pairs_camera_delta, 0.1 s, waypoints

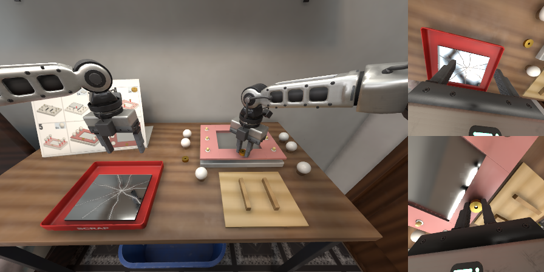R 146 57 506, 0 81 59, 71 41 -57, 25. L -241 38 418, 0 81 58, 100 -1 1, 87. Base. Head 6 36. Camera 1177, 0 -81 -58

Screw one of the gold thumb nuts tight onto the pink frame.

R: position x=+0 y=+1 z=-2 rotation rx=+0.0 ry=+31.7 rz=+23.0 grip=-9 | L: position x=+1 y=-1 z=-1 rotation rx=+0.3 ry=+0.0 rz=+0.0 | base forward=+0 left=+0 turn_left=+0.0 | head pan=-0.1 tilt=-0.6
